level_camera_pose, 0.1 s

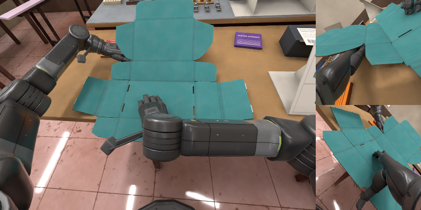R -60 431 232, -2 99 11, -27 -11 96, 96, tips 15 -36 106, 21 130 107, 3 133 106, -12 131 105, -31 125 83. L -160 437 534, 31 95 5, -95 31 -3, 29, tips 54 -104 75, 27 -143 97, 4 -154 102, -18 -145 98, -40 -123 86. Base. Head 21 41. Camera 1202, -7 80 59, 100 8 0
R485608308498599511473489596096t500500500i500500500m500500500r500500500l500500500 L460609383531595505405531497029t500500500i500500500m500500500r500500500l500500500 B500500500 E500500

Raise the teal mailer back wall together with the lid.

R485609308499600507473493596096i500499501m503489507 L462612379544590499411544490030t500500499i500501501 E499500
